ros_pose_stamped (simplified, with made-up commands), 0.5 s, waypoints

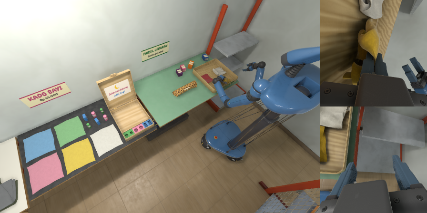R 467 -367 1036, 62 -17 -77, 21 -91 37, 74. L 542 -129 922, 11 -93 -36, 4 -35 93, 6. Base. Camera -117 1347 2323, 43 -33 -84, -55 -83 5
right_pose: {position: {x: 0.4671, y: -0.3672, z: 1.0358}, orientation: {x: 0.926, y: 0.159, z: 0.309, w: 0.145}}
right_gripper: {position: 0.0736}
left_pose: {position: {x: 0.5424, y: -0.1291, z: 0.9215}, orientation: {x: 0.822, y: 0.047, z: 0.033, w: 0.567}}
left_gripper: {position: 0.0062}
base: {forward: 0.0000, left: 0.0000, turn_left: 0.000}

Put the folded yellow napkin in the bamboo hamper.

right_pose: {position: {x: 0.4672, y: -0.3669, z: 1.0360}, orientation: {x: 0.926, y: 0.159, z: 0.309, w: 0.145}}
left_pose: {position: {x: 0.5418, y: -0.0998, z: 0.9036}, orientation: {x: 0.860, y: 0.048, z: 0.030, w: 0.507}}
left_gripper: {position: 0.0021}
base: {forward: 0.0000, left: 0.0002, turn_left: 0.000}
